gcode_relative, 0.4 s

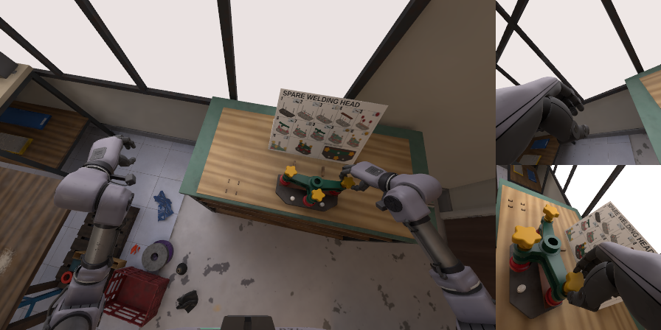R 411 -382 180, -1 0 -100, 84 54 -1, 32, tips 15 24 124, 23 72 125, 5 70 125, -11 40 63, -27 37 57. L 469 380 312, 34 7 -94, -92 -19 -34, 27, tips 15 -26 125, 22 -68 126, 5 -67 125, -11 -40 66, -27 -38 59. Base. Head 0 69. Camera 216 0 854, 36 0 -93, 0 -100 0

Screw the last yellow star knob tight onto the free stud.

T1 G91 G1 X1.9 Y-1.0 Z0.3 A0.2 B-0.2 C-46.8 S17.1
T1 M100 (ring) -0.1 0.0 -2.6
T1 M100 (little) 0.0 0.0 -1.2
T2 G91 G1 X0.0 Y0.0 Z0.0 A0.0 B0.0 C0.0 S27.4
